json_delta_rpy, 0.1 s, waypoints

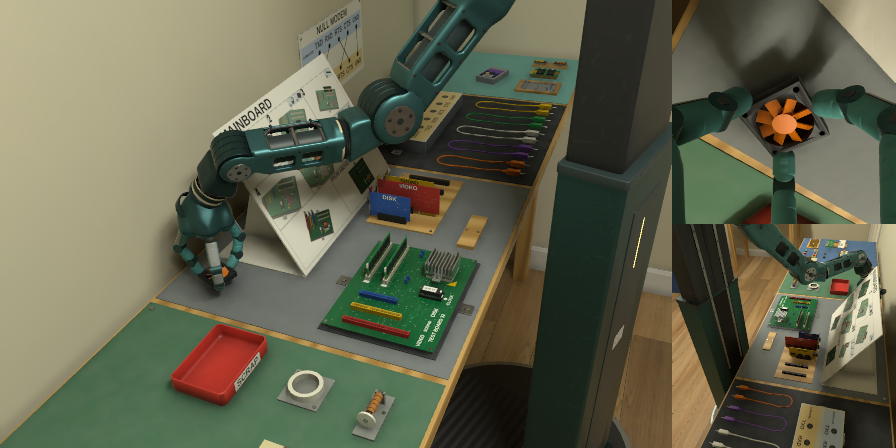R 392 451 32, 0 1 -100, -90 -44 0, 51, tips 0 -34 152, 27 15 151, -31 18 152. Base. Camera -419 999 723, 57 -62 -54, -76 -65 -7

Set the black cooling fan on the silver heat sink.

{"arm": {"position": {"x": -84.0, "y": 0.4, "z": 28.9}, "rotation": {"roll": -0.5, "pitch": -0.1, "yaw": -0.5}, "grip": 0.24, "thumb": {"thumb_x": 0.0, "thumb_y": 13.3, "thumb_z": -3.9}, "index": {"index_x": -9.7, "index_y": -5.8, "index_z": -3.8}, "middle": {"middle_x": 17.0, "middle_y": -11.0, "middle_z": -6.0}}, "base": {"forward": 0.3, "left": 0.0, "turn_left": -0.1}}
